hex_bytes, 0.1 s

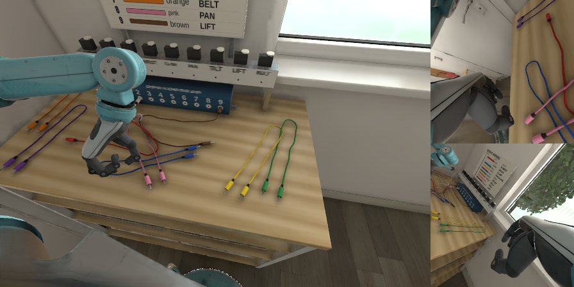R 402 195 106, -15 96 24, -26 -27 93, 10, tips 17 29 106, 18 65 107, 6 44 74. L -211 369 208, 22 96 -19, 84 -9 54, 10, tips 18 -29 107, 18 -65 108, 6 -43 74. Base. Camera 450, 0 79 61, 100 0 0

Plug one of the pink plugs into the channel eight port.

800800800800800800E31800800800800800800800800800800800800800800800E4E8008008008008008008008008008087C07C5
